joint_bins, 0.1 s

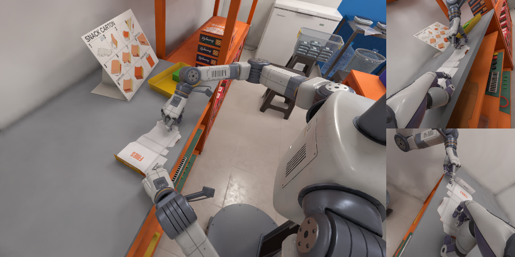R joints 73 40 -77 92 105 -60 -45, 540 -77 6, 1 7 -100, 3 100 7, 29, tips 16 16 107, 16 78 108, 6 43 74, -10 40 66, -22 39 59. L joints 2 14 3 135 40 -87 -17, 446 165 -9, 21 -16 -97, -78 58 -26, 0, tips 33 -78 95, 29 -109 121, 5 -40 64, -10 -37 59, -22 -38 55. Torso joints 563. Base. Camera 282 397 579, 24 -65 -72, -88 -45 11

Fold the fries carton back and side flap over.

127 127 128 127 127 129 128 78 128 128 128 128 128 128 128 128 128 128 128 128 128 128 128 128 128 128 128 128 128 128 0 128 128 128 128 127 128 128 128 128 128 128 128 128 128 128 128 128 128 128
